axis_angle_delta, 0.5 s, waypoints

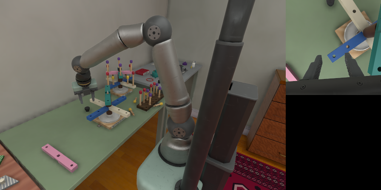R 533 86 207, 23 -18 -96, -50 -87 5, 49. Base. Camera -98 526 618, 48 -75 -46, -83 -55 4

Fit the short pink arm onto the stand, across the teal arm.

position: 1.2 16.2 -8.6; rotation: 0.19 0.45 0.87 23.7
base: 0.0 0.0 0.0
